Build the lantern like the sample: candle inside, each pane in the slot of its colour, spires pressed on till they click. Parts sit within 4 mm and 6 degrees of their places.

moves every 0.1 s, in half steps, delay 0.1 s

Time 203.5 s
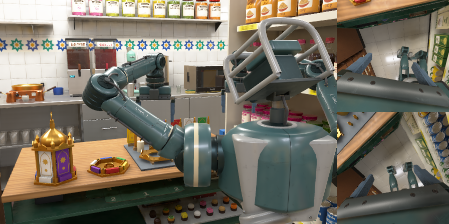C510 R575558553500600501599500489110e629517503 L490559524500600501600501490110e454525461

hold
R500496500 L500496500
R500488500e500488500 L500488500e500488500
R500476500e500474500 L500476500e500476500
R500466500e500464500 L500466500e500466500
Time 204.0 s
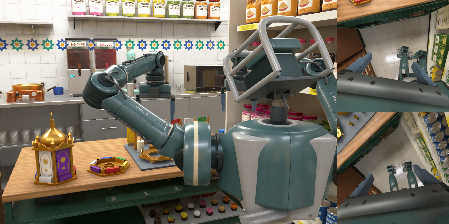C510 R575556553500600501599500489110e629516502 L490557524500600501600501490110e454523461

R500458500e498460499 L500458500e500460500
R500448500e496458499 L500448500e504454500
R500452500e498460499 L500452500e503456499
R500460500e500460500 L500460500e500460500
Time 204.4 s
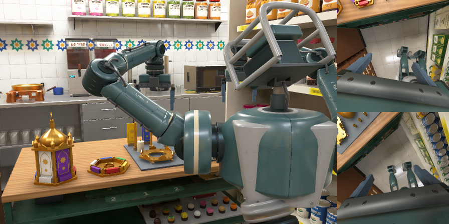C510 R575545553500600501599500489110e629505502 L490546524500600501600501490110e455512461

R500462500e502460501 L500462500e500460500
R500460500e502460501 L500460500e500460500
R500460500e500460500 L500460500e500460500
R500462500e500460500 L500462500e500462500
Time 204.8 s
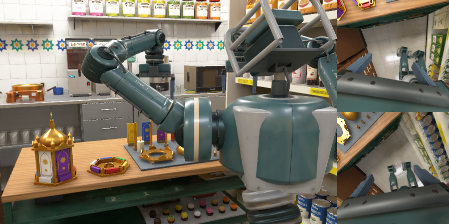C510 R575537553500600501599500489110e629499502 L490538524500600501600501490110e455505461

R500462500e500460500 L500462500e500462500
R500460500e500460500 L500460500e500460500
R500460500e500460500 L500460500e500460500
R500462500e502460501 L500462500e500460500
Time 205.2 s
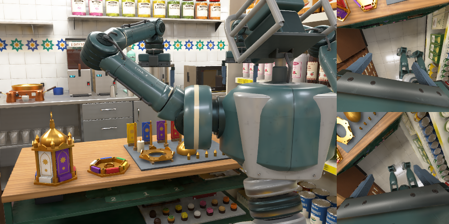C510 R575528553500600501599500489110e629490502 L490529524500600501600501490110e455496461

R500462500e502460501 L500462500e500460500
R500460500e500460500 L500460500e500460500
R500460500e500460500 L500462500e500462500
R500462500e500460500 L500462500e500462500
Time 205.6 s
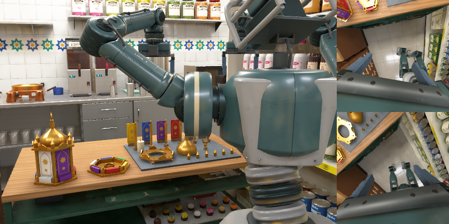C510 R575519553500600501599500489110e629481502 L490520524500600501600501490110e455487461

R500468500e504462501 L500468500e497464501
R500478500e506468502 L500478500e496472500
Re502484501
L500498500
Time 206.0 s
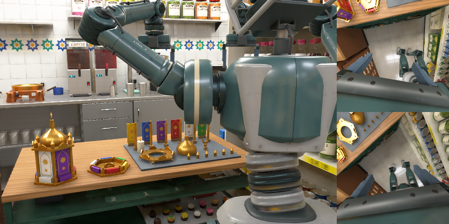C510 R575513553500600501599500489110e629473503 L490514524500600501600501490110e454480461

hold
hold
R500498500
hold
B501499503
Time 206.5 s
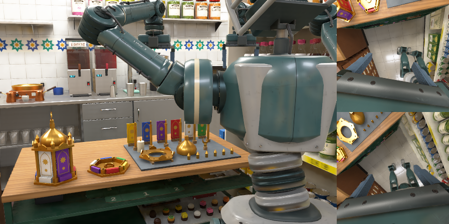C510 R575513553500600501599500489110e629472503 L490514524500600501600501490110e454480461

B503498510
B505496518
B507494526
B509493533
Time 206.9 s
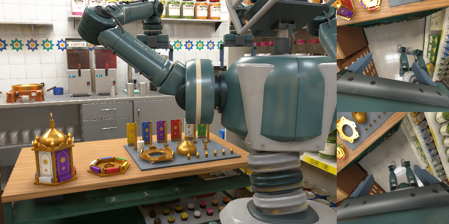C510 R570513555500600501600500494110e628472507 L488514521500600501600501495110e455479457

B511491541
B513490548
B515488554
B516487559
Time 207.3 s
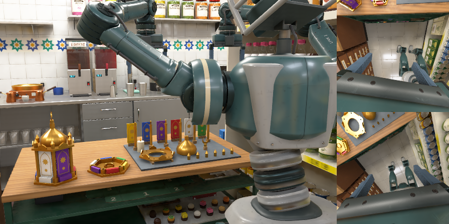C510 R559513558500600501600500509110e622472520 L482514514499600501600500510110e458480445

B517486564
B519486569
B521485573
B521484576
